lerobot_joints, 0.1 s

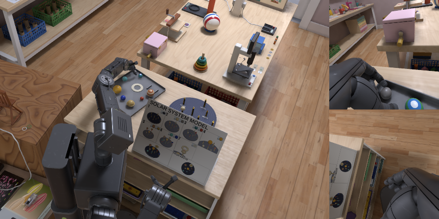R joints -15 119 61 134 -33 67 -61, 270 -84 332, -30 83 -47, 54 -26 -80, 81, tips 13 -10 103, 18 89 104, 3 90 105, -11 90 102, -24 88 86. L joints 91 116 -116 45 114 -27 34, 93 889 28, 47 9 -88, 20 -98 0, 20, tips 13 -17 105, 13 -62 105, 5 -37 62, -8 -33 55, -18 -33 50. Torso joints 592. Base. Camera 207 -700 1444, 5 67 -74, 99 4 10
{"right_j1.pos": -15.1, "right_j2.pos": 118.5, "right_j3.pos": 60.8, "right_j4.pos": 134.0, "right_j5.pos": -32.7, "right_j6.pos": 66.9, "right_j7.pos": -61.4, "right_grip.pos": 100, "right_thumb_x.pos": 12.5, "right_thumb_y.pos": -10.4, "right_thumb_z.pos": 103.3, "right_index_x.pos": 17.7, "right_index_y.pos": 89.1, "right_index_z.pos": 104.2, "right_middle_x.pos": 3.3, "right_middle_y.pos": 89.7, "right_middle_z.pos": 105.3, "right_ring_x.pos": -10.5, "right_ring_y.pos": 90.0, "right_ring_z.pos": 102.1, "right_little_x.pos": -23.6, "right_little_y.pos": 87.9, "right_little_z.pos": 85.7, "left_j1.pos": 91.0, "left_j2.pos": 115.5, "left_j3.pos": -115.5, "left_j4.pos": 45.3, "left_j5.pos": 114.2, "left_j6.pos": -27.0, "left_j7.pos": 33.6, "left_grip.pos": 25, "left_thumb_x.pos": 12.6, "left_thumb_y.pos": -16.7, "left_thumb_z.pos": 104.7, "left_index_x.pos": 12.9, "left_index_y.pos": -62.0, "left_index_z.pos": 105.5, "left_middle_x.pos": 5.1, "left_middle_y.pos": -36.6, "left_middle_z.pos": 62.4, "left_ring_x.pos": -8.0, "left_ring_y.pos": -33.5, "left_ring_z.pos": 55.0, "left_little_x.pos": -17.8, "left_little_y.pos": -32.7, "left_little_z.pos": 49.8, "t1.pos": 591.7, "forward.pos": 0.0, "left.pos": 0.0, "turn_left.pos": 0.0}

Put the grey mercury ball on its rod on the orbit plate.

{"right_j1.pos": -15.1, "right_j2.pos": 118.6, "right_j3.pos": 60.8, "right_j4.pos": 134.0, "right_j5.pos": -32.6, "right_j6.pos": 66.9, "right_j7.pos": -61.4, "right_grip.pos": 100, "right_thumb_x.pos": 12.5, "right_thumb_y.pos": -10.3, "right_thumb_z.pos": 103.3, "right_index_x.pos": 17.8, "right_index_y.pos": 89.0, "right_index_z.pos": 104.3, "right_middle_x.pos": 3.3, "right_middle_y.pos": 89.6, "right_middle_z.pos": 105.3, "right_ring_x.pos": -10.6, "right_ring_y.pos": 89.9, "right_ring_z.pos": 102.2, "right_little_x.pos": -23.7, "right_little_y.pos": 87.8, "right_little_z.pos": 85.8, "left_j1.pos": 87.8, "left_j2.pos": 117.0, "left_j3.pos": -114.5, "left_j4.pos": 49.3, "left_j5.pos": 113.0, "left_j6.pos": -25.4, "left_j7.pos": 37.0, "left_grip.pos": 25, "left_thumb_x.pos": 13.2, "left_thumb_y.pos": -17.2, "left_thumb_z.pos": 104.7, "left_index_x.pos": 12.8, "left_index_y.pos": -61.7, "left_index_z.pos": 105.5, "left_middle_x.pos": 5.0, "left_middle_y.pos": -36.6, "left_middle_z.pos": 62.0, "left_ring_x.pos": -8.0, "left_ring_y.pos": -33.5, "left_ring_z.pos": 54.7, "left_little_x.pos": -17.6, "left_little_y.pos": -32.7, "left_little_z.pos": 49.6, "t1.pos": 591.7, "forward.pos": 0.0, "left.pos": 0.0, "turn_left.pos": 0.0}
